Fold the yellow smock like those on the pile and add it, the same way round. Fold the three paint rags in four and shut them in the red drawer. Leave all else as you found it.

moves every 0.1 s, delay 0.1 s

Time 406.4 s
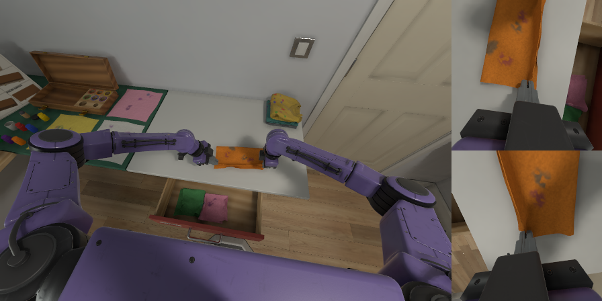C557 R548675340501600508508492599002e605600278 L490674344550586504492509401002e399585305 E509557

R500500498500499500522 L499500495500499500520
R500500496 L499500496
R499499494e502503496 L499499495
R499499491 L498499493
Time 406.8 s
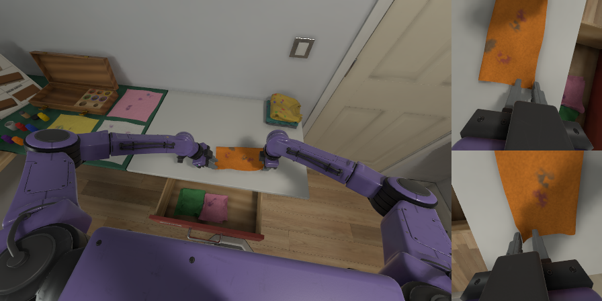C557 R548675339500600509506491599024e605600278 L489675342550586505495509401024e398584305 E509557

R499499490 L498499493
R499499491 L497499493
R499500493 L498499494
R499500496
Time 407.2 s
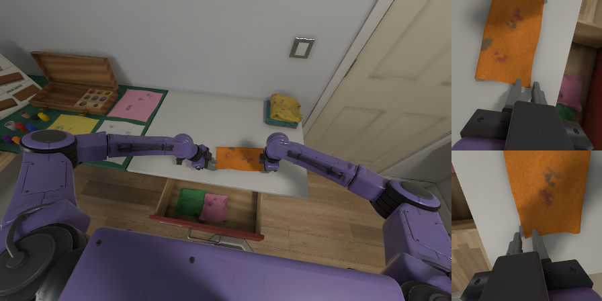C557 R547675337501600509506491599024e607600276 L489675340550586505495509401024e397584304 E509557

hold
hold
hold
R501489499 L500486499
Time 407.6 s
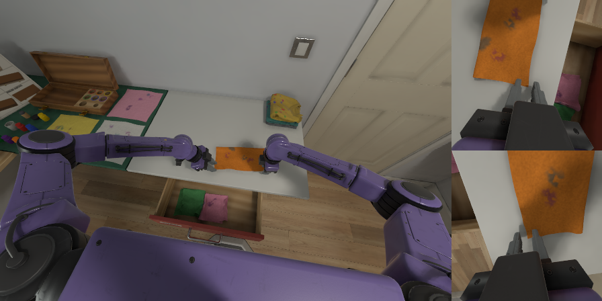C557 R547675335501600508506491599024e607600276 L488674339550586505495509401024e396584303 E509557

R501478498 L500473497
R502470497e508488499 L499467497500499500500
R502472496e508490498 L500472497499497501500
R504478496500503500500 L501481499497494504500
